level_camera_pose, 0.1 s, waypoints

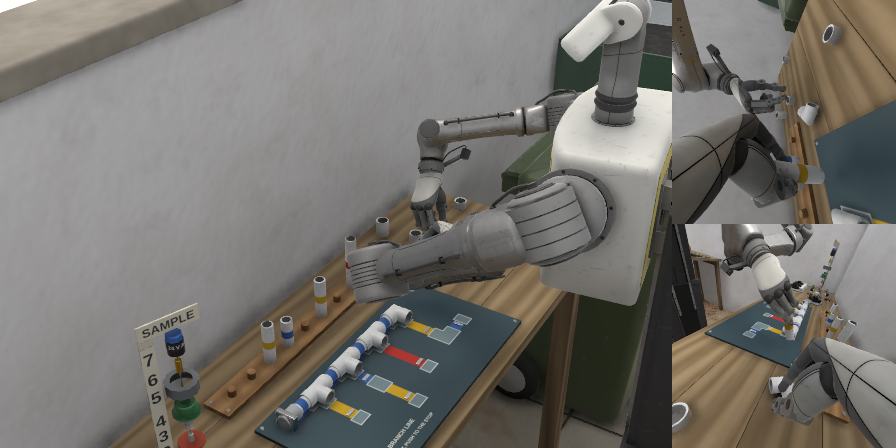R 219 1156 1823, 28 94 -19, -56 0 -83, 3, tips 16 36 134, 17 64 136, 7 47 80, -11 44 72. L 156 1125 1642, -68 73 5, -5 1 -100, 12, tips 15 -29 134, 17 -66 135, 7 -49 68, -11 -46 61. Base. Camera 1245, -2 52 85, 100 4 0
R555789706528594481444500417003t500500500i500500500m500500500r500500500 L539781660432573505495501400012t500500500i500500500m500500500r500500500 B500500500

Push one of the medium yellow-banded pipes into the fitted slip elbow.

R540791686528594481443500418003t499500500i500501500 L546784645449586509482500402000t501485496i502513496r500501500
